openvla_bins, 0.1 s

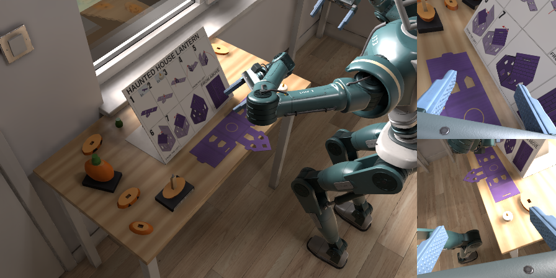R 428 -429 1488, -57 82 9, -68 -53 50, 110. L 83 -133 1417, -80 56 23, -33 -72 61, 78. Base. Camera 1139, 1 -65 -76

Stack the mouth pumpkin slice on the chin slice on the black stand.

128 128 128 128 128 128 255 136 111 142 128 136 137 182 128 128 128
